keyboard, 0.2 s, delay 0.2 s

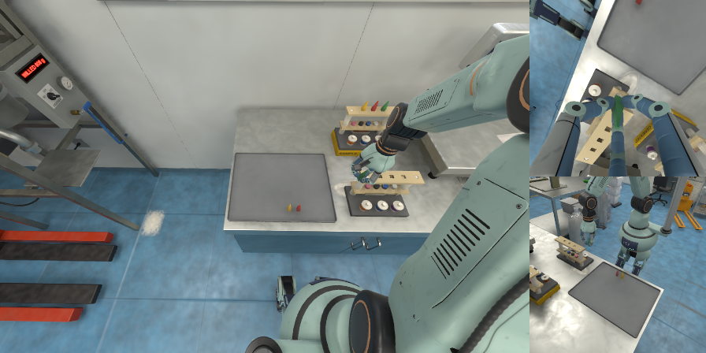R 344 568 347, -1 100 0, 1 0 100, 12, tips 0 -13 146, 13 7 146, -12 7 146. Base. Camera 781, 0 85 52, 100 0 0

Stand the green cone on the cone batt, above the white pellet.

> d48 f2 w7 x11
